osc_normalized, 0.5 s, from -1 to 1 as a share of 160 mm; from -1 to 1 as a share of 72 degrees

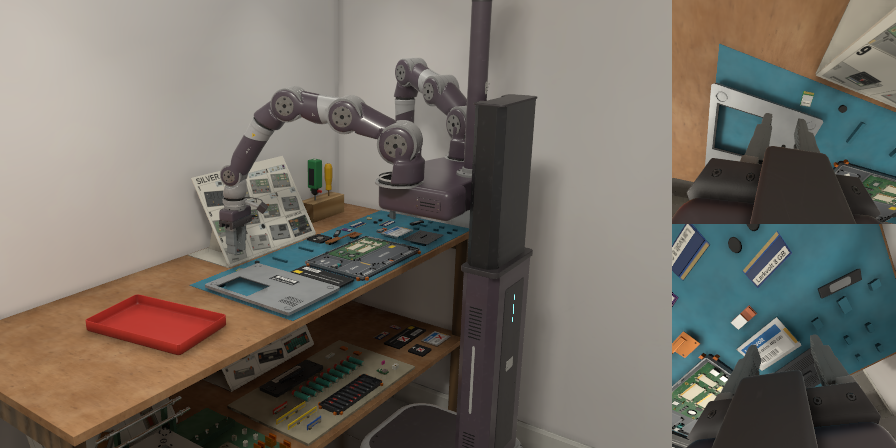R 357 -307 67, -1 1 -100, -48 -88 -1, 72. L 521 352 91, 1 0 -100, 15 -99 0, 34. Base. Camera -928 1764 785, 58 -76 -30, -80 -61 0

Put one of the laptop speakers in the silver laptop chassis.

[0.082, -0.625, -0.045, -0.003, -0.003, 0.204, -0.54, -0.001, 0.002, 0.001, 0.000, 0.003, 0.000, 0.28, 0.000, -0.002, 0.000]
